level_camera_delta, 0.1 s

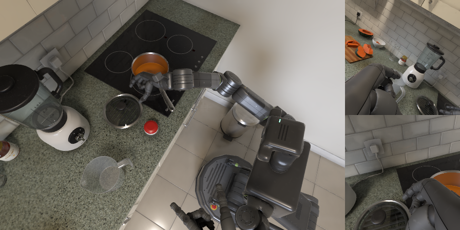R -113 642 393, -61 72 -34, -51 -2 86, 48, tips 15 4 124, 15 89 125, 6 44 75, -10 40 66, -22 39 60. L 87 454 -4, -34 38 86, 94 4 35, 72, tips 15 12 123, 16 -105 124, 6 -44 75, -10 -40 66, -22 -39 60. Camera 775, 6 91 42, 100 -6 0

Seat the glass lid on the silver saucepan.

R475514491500500496501t500500500i500499500m500500500r500500501l500500500 L500500500500500500499t500500500i500500500m500500500r500500500l501500500
